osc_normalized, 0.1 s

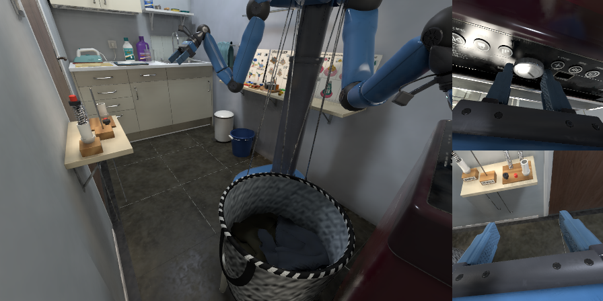R 355 -532 1053, 77 -22 -60, -28 -96 0, 94. L 517 547 979, 4 54 -84, -100 7 -1, 45. Base. Camera 1064 353 1135, -70 -52 -49, -61 79 2

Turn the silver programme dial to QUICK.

[0.000, 0.000, 0.000, 0.000, 0.000, 0.000, -1.00, 0.000, 0.000, 0.000, -0.001, -0.003, 0.080, 0.18, 0.000, 0.000, 0.000]
